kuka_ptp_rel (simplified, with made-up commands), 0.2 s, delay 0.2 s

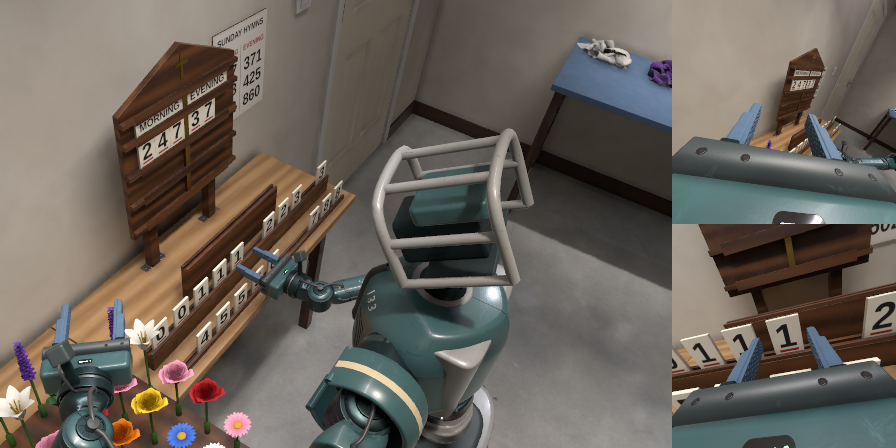R joints 8 33 -47 103 -67 -47 -82, 518 -177 104, 100 -1 0, -1 -100 0, 62. L joints 103 97 -89 110 -18 37 -65, 461 335 478, 67 -74 -3, -74 -67 0, 62. Torso joints 362. Base. Camera -33 686 1212, 27 -68 -68, -87 -47 13

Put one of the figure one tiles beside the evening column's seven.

R: PTP_REL {A1 1.44, A2 -0.80, A3 0.13, A4 -1.94, A5 0.42, A6 0.96, A7 0.20}
L: PTP_REL {A1 -0.02, A2 -0.06, A3 -0.03, A4 -0.07, A5 0.03, A6 0.00, A7 -0.04}
